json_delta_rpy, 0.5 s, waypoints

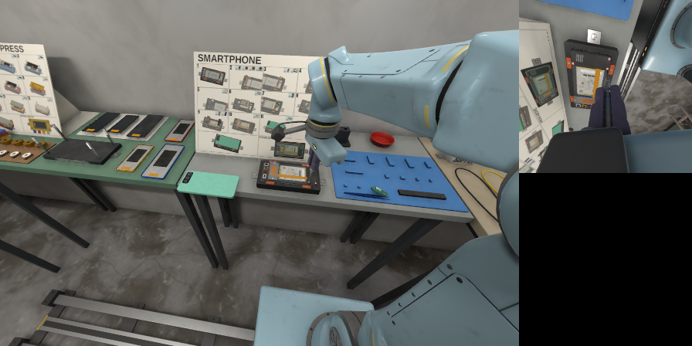R 388 115 103, 0 -1 -100, -92 -38 1, 7. Base. Head 8 46. Camera 20 196 427, 69 10 -72, 14 -99 0

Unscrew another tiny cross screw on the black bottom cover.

{"arm": {"position": {"x": -1.2, "y": 0.1, "z": -8.1}, "rotation": {"roll": 0.0, "pitch": -0.4, "yaw": 2.9}, "grip": 0.00}, "base": {"forward": 0.0, "left": -0.1, "turn_left": 0.0}}
